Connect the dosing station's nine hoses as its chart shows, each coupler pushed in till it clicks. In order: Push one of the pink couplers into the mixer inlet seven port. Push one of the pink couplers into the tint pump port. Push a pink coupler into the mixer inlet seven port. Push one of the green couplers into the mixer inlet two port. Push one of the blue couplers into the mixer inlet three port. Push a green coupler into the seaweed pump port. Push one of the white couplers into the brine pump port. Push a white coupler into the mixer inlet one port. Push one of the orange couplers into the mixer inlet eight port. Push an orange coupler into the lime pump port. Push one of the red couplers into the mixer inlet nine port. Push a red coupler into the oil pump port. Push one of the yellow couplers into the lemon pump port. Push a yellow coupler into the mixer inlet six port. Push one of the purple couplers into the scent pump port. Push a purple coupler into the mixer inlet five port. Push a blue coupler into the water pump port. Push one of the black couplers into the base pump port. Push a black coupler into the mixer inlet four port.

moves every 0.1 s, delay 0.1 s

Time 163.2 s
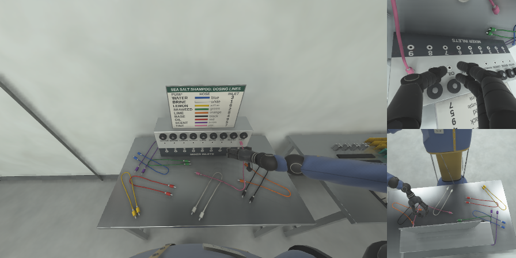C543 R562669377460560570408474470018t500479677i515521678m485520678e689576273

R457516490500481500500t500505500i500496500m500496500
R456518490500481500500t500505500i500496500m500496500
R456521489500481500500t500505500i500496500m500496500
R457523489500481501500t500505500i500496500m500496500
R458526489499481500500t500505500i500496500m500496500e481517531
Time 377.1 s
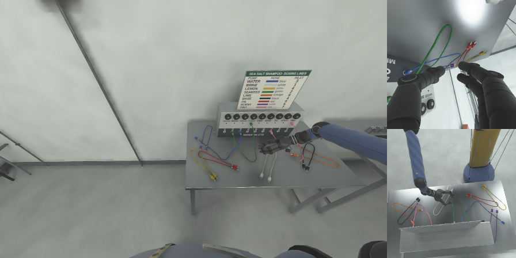C543 R625686397421560516461473412027t500474676i515524678m485524678e685582279

B529476500
B520484501
B510492501
hold
hold
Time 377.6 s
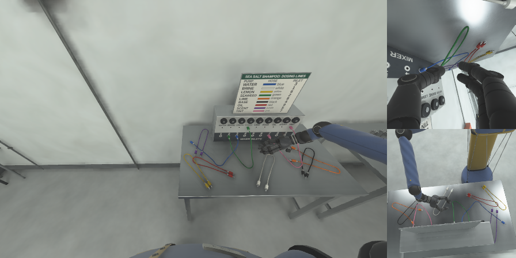C543 R625685395422560516461473412027t500474676i515524678m485524678e685581277

hold
hold
R500501499500496500500
R499501494500491500500
R496502487500486500500
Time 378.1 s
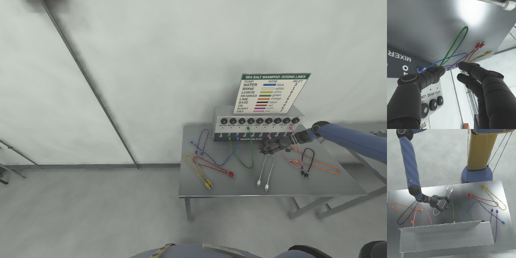C543 R625685396421560513465473410027t500474676i515524678m485524678e685581281

R493504480500482500500
R492505475500480499500
R493506473499480499500
R493506471499480500500
R491507470499479500500e479491540
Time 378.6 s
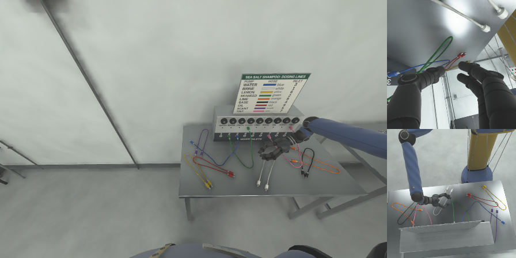C543 R623689384421560488495474404027t500474676i515524678m485524678e680580294

R491508468499479500500e479484541
R491508468500480499500e480480539
R491507467500480499500e479478539
R491507466499480499500e477482538
R491509466499480499500
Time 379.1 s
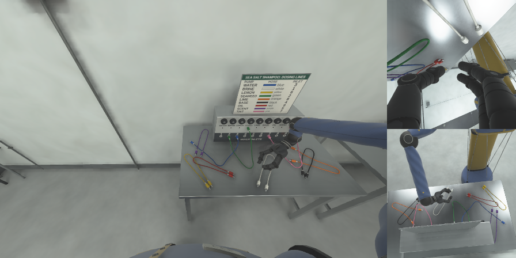C543 R619694367430560461530474408027t500474676i515524678m485524678e673571309

R491509467499479500500
R491512469499479500500
R492515475500481499500
R495517483500485499500
R497516492499489499500
